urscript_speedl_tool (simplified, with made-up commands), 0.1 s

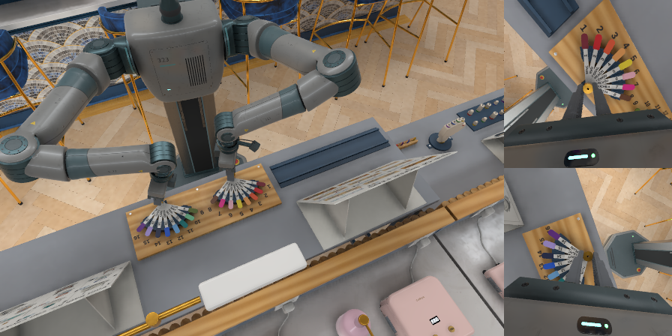R -304 999 513, -26 96 2, 8 0 100, 23. L -66 1011 613, 0 100 -1, -11 -1 -99, 22. Base. Camera 1067, 1 85 53, 100 -1 0

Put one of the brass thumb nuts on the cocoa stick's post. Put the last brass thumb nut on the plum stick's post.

right: speedl(in_tool([-0.005, 0.002, 0.009, 0.00, 0.00, 0.00]), a=5)
right: rq_move(220)
left: speedl(in_tool([0.004, 0.001, 0.001, 0.00, 0.00, 0.00]), a=5)
left: rq_move(221)
set_base([0.000, 0.000, 0.00])
